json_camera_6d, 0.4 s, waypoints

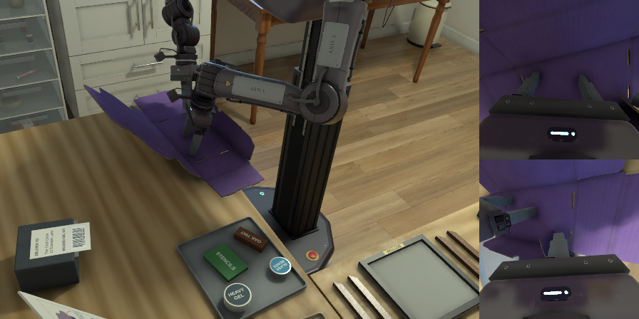R -162 -167 1432, -1 98 18, -63 -14 76, 0. L -142 -52 1334, -31 78 54, -27 -62 74, 79. Base. Camera 1623, 7 -78 -63
{"right": {"position": [-0.162, -0.167, 1.432], "rotation": [-0.773, 0.109, -0.625, -0.634, -0.141, 0.760], "gripper": 0.000}, "left": {"position": [-0.142, -0.052, 1.334], "rotation": [-0.911, -0.079, -0.404, -0.273, -0.620, 0.736], "gripper": 0.079}, "base": [0.000, 0.000, 0.000]}

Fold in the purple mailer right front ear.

{"right": {"position": [-0.122, -0.146, 1.434], "rotation": [-0.774, 0.109, -0.624, -0.634, -0.141, 0.761], "gripper": 0.000}, "left": {"position": [-0.141, -0.045, 1.340], "rotation": [-0.916, -0.078, -0.394, -0.265, -0.620, 0.738], "gripper": 0.079}, "base": [0.000, 0.000, 0.000]}
